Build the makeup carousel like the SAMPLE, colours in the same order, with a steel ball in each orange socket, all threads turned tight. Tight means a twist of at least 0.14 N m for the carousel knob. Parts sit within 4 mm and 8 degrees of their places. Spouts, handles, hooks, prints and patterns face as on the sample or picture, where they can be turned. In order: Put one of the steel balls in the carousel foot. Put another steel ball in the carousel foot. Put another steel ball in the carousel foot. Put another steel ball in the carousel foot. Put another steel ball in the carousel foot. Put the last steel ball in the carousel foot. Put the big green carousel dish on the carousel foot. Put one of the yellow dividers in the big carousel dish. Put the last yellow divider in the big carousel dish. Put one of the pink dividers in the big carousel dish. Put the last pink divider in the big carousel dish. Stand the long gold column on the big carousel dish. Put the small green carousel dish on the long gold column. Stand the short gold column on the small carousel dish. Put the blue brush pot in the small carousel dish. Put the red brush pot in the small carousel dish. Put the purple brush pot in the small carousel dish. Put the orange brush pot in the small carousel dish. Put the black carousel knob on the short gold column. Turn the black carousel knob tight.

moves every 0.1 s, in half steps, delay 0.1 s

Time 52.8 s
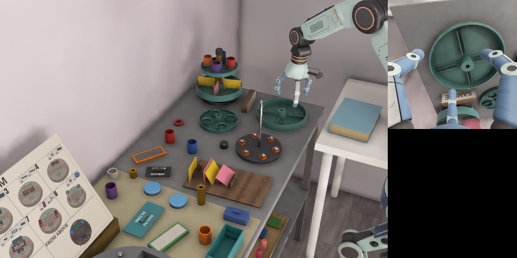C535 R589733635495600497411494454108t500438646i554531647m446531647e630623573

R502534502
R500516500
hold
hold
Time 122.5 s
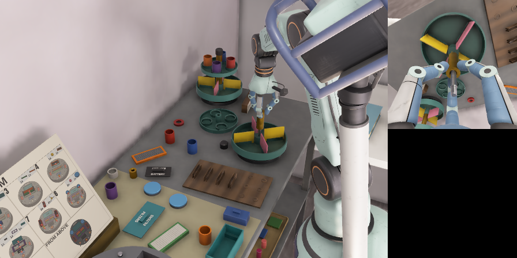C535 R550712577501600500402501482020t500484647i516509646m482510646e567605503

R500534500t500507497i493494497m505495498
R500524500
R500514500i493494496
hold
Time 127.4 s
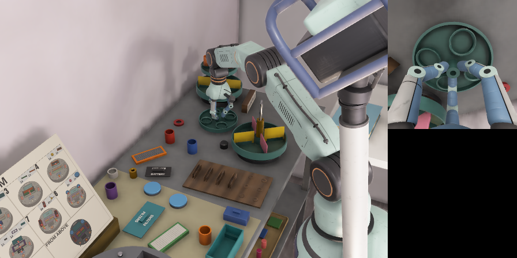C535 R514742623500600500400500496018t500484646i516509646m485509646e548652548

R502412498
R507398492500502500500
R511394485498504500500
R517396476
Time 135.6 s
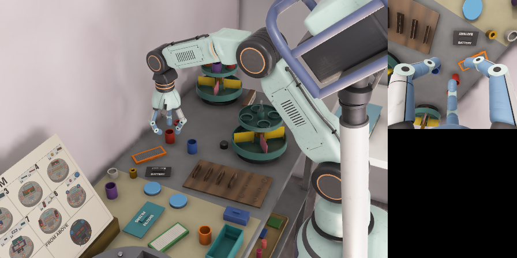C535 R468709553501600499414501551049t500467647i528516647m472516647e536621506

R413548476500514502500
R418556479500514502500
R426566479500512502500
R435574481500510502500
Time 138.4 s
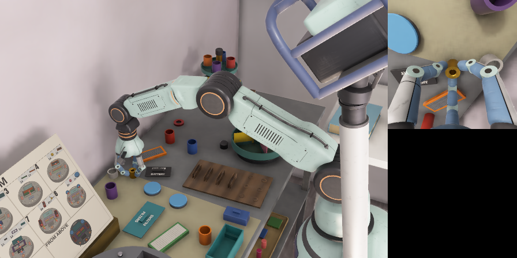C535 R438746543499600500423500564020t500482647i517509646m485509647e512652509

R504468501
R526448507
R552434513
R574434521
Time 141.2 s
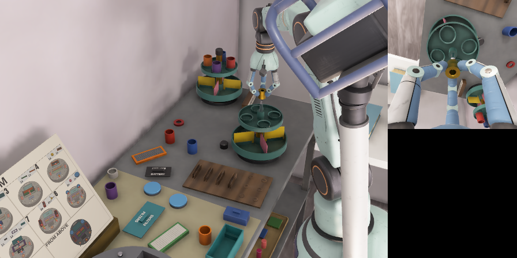C535 R550690578500600498423501564020t500482647i517509646m485509647e569603497

hold
Rt500509496m510493495
R500502500
R500506500
R500508500
R500508500
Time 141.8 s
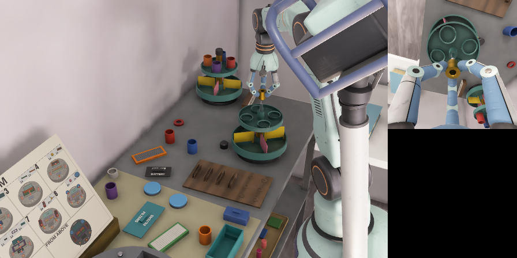C535 R550691577500600499423501564020t500482647i517509646m485509647e569603497

R500510500
R500510500
R498510500
R498510500
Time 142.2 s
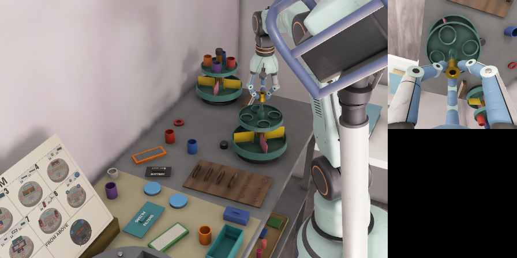C535 R550693577500600498423501564020t500482647i517509646m485509647e569603498

R500510500
R500510500
R500510500
R500508500
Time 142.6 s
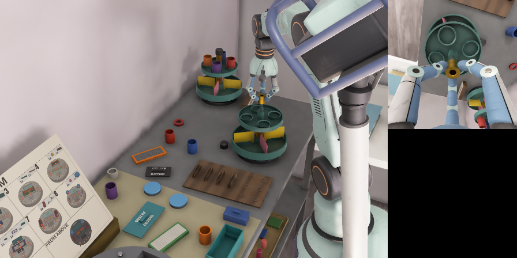C535 R550695578500600498423501564020t500482647i517509646m485509647e569604499

R500506500
R500506500
hold
hold
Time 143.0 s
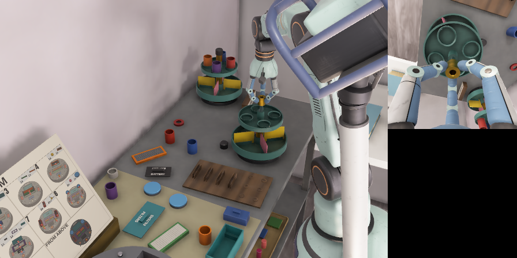C535 R550696578500600498423501564020t500482647i517509646m485509647e568604499

hold
R500506500
R500514500500500498500
R500524500
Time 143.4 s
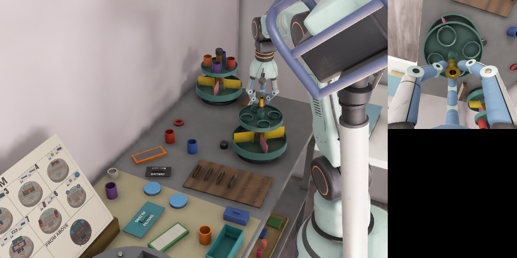C535 R550697577501600498423501564020t500482647i517509646m485509647e568604500

R500530500
R500524498
R500514500
R500508500
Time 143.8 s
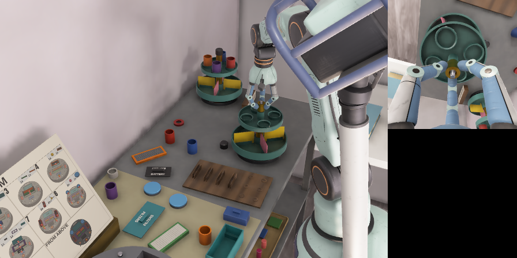C535 R550703577501600498423502564020t500482647i517509646m485509647e568605501

hold
hold
R500498500t500507497i492496497m507495497
Rt500502499i497499499m503498499
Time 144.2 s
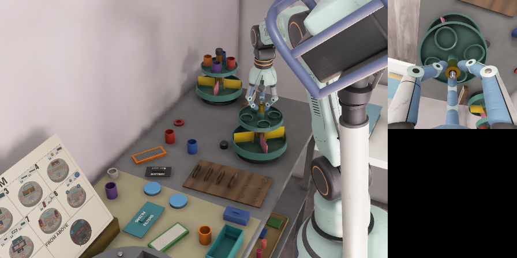C535 R550703577501600498423502564020t500482647i517509646m485509647e568605502

R500496500t500499500i501500500m499500500
R500492500t500497500i503501500m497501500
R500482500t500495500i504502500m496502500
R496472501t500483499i514509499m484509499
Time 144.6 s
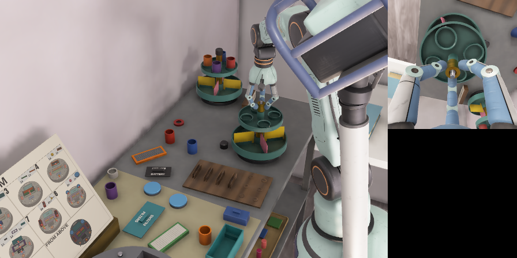C535 R550702577501600498423502564025t500479647i519510647m483509647e568605501

R476468501t500483500i513508500
R451474500t500488500
R426498499500498500500
R406522500500494500500
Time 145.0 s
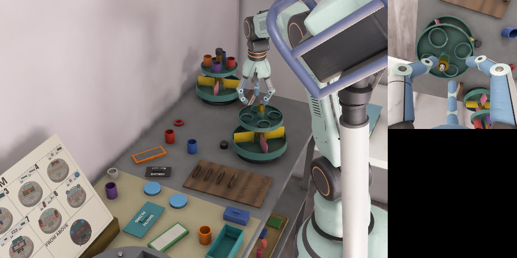C535 R542696577501600499423502564057t500463647i531518646m469518646e567604500

R400536501500492502500
R400544501500492502500
R402546501500492502500
R402550501500492502500
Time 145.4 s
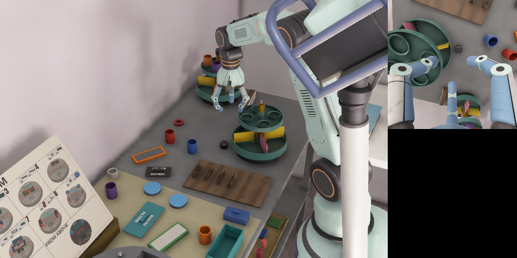C535 R520704577502600499419502559059t500462647i532519647m468518646e560609506

R406554500500492502500
R410558501501492504500
R416568502503492503500
R426576499502492502500
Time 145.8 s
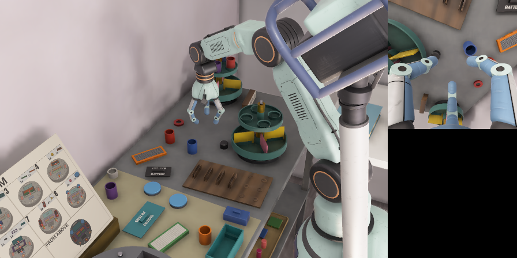C535 R500716576501600499416501554059t500462647i532519647m468518646e549617513

R443578500500494502500
R465568501500494502500
R484550499
R494532499
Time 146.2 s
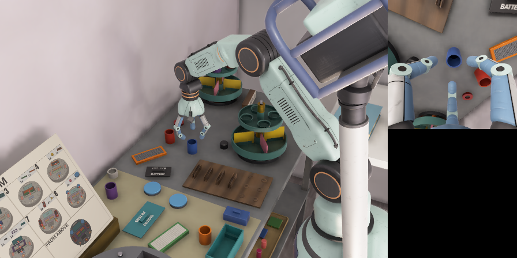C535 R489732576501600499413501550059t500462647i532519647m468518646e539627519

R500516500
hold
R500500500
hold
R500500500t500505500i496498500m504498500
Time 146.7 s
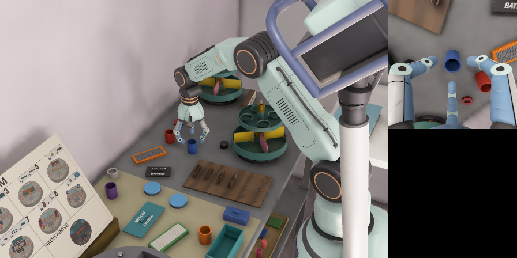C535 R488735576500600500413500550059t500462647i532519647m468518646e538628520

R500510500
R500520500t500505500i496498500
R500524500500498502500t500505500i496497500m504498500
R500524500t500505500i496497500m504498500
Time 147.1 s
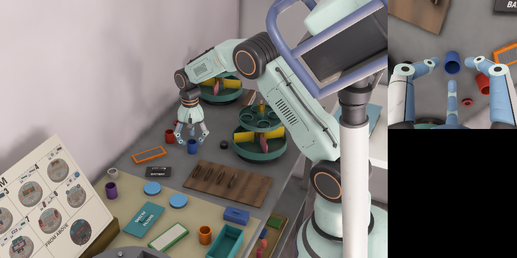C535 R488738576500600500413500549050t500468647i528517646m471516646e537629521

R500518500t500505500i496498500
R500510500t500505500i496498500m504498500
Rt500505500i496498500m504498500
Rt500505500i496498500
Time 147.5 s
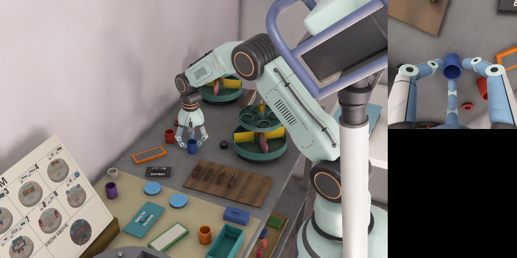C535 R488741576499600500413499549038t500474647i524514647m475514646e537631522

Rt500505500i496498500m504498500
Rt500501500i500499500m504498500
Rt500502499i498498499m502499499
Rt500505498i493496497m505497498
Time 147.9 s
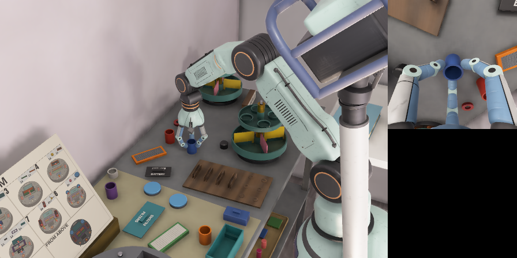C535 R488741576499600500413499549034t500477647i522513647m478513647e537631522

Rt500507497i491495496m506496497
hold
R500498500
R500484500m507496497
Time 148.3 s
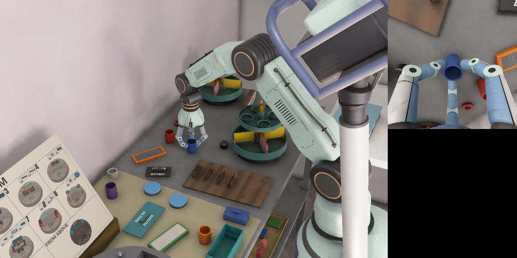C535 R488741576499600500413500549032t500478646i521512646m478513646e537631522

R504466501
R517440503
R530420506
R550412512
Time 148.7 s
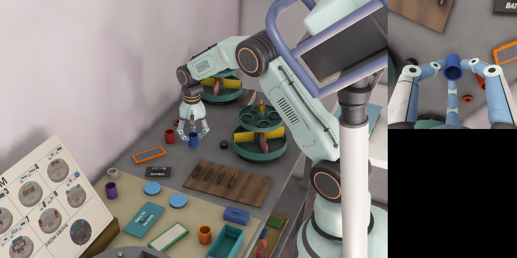C535 R491732577499600500413499549031t500478646i521512646m479513646e539627520

R566416514
R579422516t500507498i491495497m507495497
R583430515t500508497i490494496m508494496
R588436518t500509497i489494496m510494496
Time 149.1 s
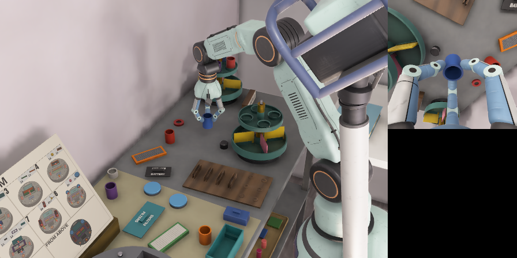C535 R506714580499600500413499549031t500478647i521512646m479512646e549617515

R592442517
R592446517
R594448519497500497500
R596458520
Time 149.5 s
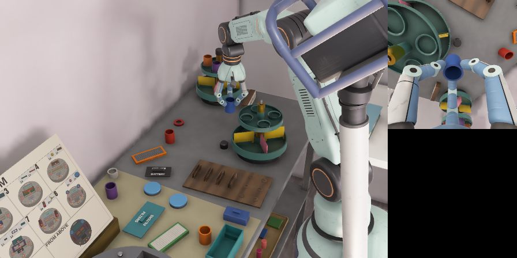C535 R526701584499600500413499549031t500478647i521513646m479513646e559610510

R596468520500500498500
R581494515
R560516512
R534528507t500507497i491494496m508495497
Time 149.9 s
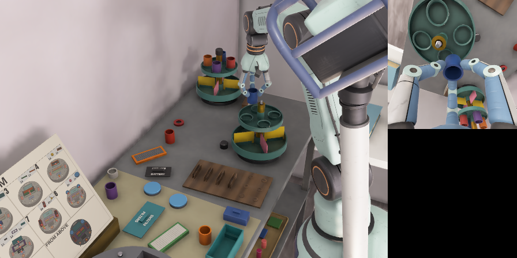C535 R545697588499600499413500549031t500478647i521513646m479513646e566608509

R513526503t500505498i493495497m506496498
R504514501
hold
R500500500m507496497
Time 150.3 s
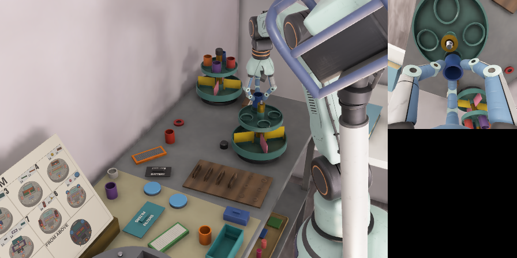C535 R548701589500600499413501549032t500478647i521512646m478513646e566608510

hold
R498502500
R498504500
R500506500
